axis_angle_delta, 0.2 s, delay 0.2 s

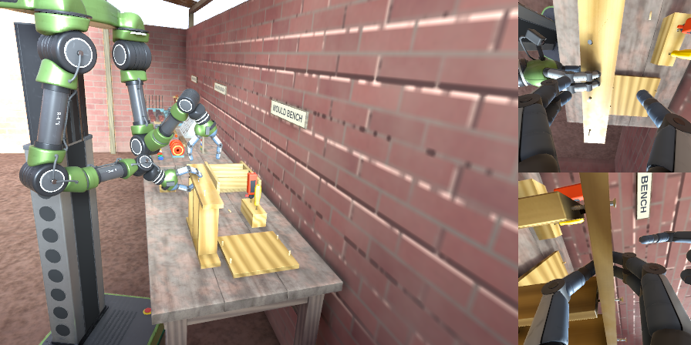R 407 77 268, 92 39 2, 0 -6 100, 11, tips 0 -14 144, 12 14 146, -12 14 146. L 428 91 363, -2 4 -100, 92 38 -1, 94, tips 0 56 145, 12 -55 146, -12 -56 146. Base. Camera 699 -1208 745, -3 95 -31, 100 6 8

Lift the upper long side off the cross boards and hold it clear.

right position: 0.0 0.0 0.0; gripper: 0.0; thumb: 0.0 2.9 -1.7; index: 0.0 -2.5 -1.3; middle: 0.0 -2.4 -1.2
left position: 1.3 -6.5 -1.9; rotation: 0.80 0.06 0.59 1.2; gripper: 9.5; thumb: 0.0 0.0 0.0; index: 0.0 0.0 -0.1; middle: 0.0 0.0 0.0
base: 0.0 0.0 0.0
